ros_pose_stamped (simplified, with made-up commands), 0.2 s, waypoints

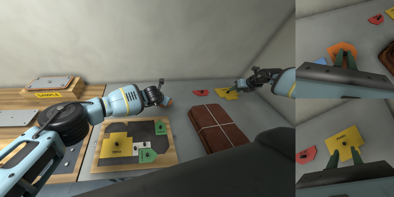R 527 -708 69, 45 -16 -88, -33 -94 0, 38. L 571 -227 60, 44 -54 -71, -78 -63 0, 12. Base. Head -14 48. Camera 176 -19 542, 65 -16 -74, -24 -97 0
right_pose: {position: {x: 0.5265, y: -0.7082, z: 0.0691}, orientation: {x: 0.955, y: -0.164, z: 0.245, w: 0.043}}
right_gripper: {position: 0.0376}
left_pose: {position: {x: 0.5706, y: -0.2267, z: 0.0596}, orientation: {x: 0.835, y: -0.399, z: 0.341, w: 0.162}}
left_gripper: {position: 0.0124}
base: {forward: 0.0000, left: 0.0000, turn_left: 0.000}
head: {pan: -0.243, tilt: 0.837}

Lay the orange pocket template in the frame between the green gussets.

right_pose: {position: {x: 0.5265, y: -0.7079, z: 0.0691}, orientation: {x: 0.955, y: -0.164, z: 0.245, w: 0.044}}
left_pose: {position: {x: 0.5401, y: -0.2137, z: 0.0787}, orientation: {x: 0.791, y: -0.484, z: 0.318, w: 0.198}}
left_gripper: {position: 0.0000}
base: {forward: 0.0001, left: 0.0000, turn_left: 0.000}
head: {pan: -0.242, tilt: 0.836}
